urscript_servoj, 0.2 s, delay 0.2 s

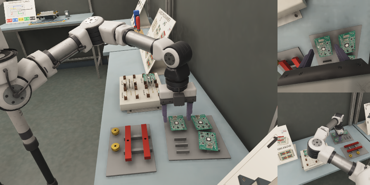R joints -50 105 93 101 77 83 -137, 753 -9 42, 2 0 -100, 100 -5 2, 68. Torso joints 583. Base. Camera 625 -538 474, 1 86 -52, 99 -6 -8
servoj([-0.8692, 1.8313, 1.6309, 1.7588, 1.3370, 1.4557, -2.3896])
rq_move(97)
set_torso([0.583])
set_base([0.000, 0.000, 0.0000])

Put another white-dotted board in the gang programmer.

servoj([-0.8632, 1.8069, 1.6628, 1.7631, 1.3669, 1.4269, -2.3956])
